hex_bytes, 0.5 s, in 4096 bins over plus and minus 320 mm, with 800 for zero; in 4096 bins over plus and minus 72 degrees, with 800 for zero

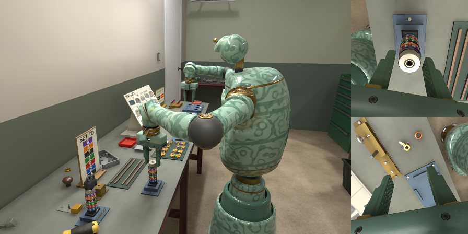R 96 358 1526, 0 100 0, 88 0 -48, 50. L -89 438 799, 1 100 0, -89 1 45, 41. Base. Camera 558, 0 30 95, 100 0 0

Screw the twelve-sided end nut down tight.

8008008008008008008B28007FF7FE800800800F40800800800
